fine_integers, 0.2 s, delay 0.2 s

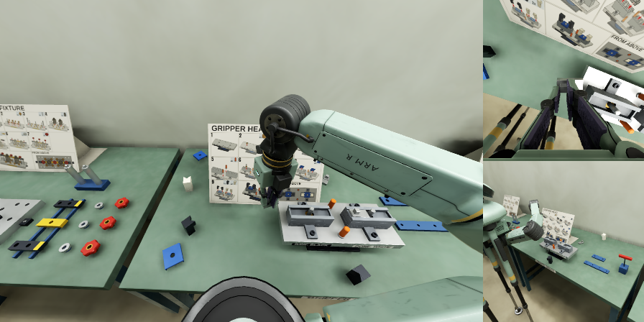R 512 -66 162, 2 1 -100, 35 -94 0, 11. Base. Head 1 41. Camera 240 2 538, 76 2 -65, 2 -100 0
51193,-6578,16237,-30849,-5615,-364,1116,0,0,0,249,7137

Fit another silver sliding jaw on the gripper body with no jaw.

49969,-12966,18180,-31424,-1267,-390,35,-7,-22,0,258,7136
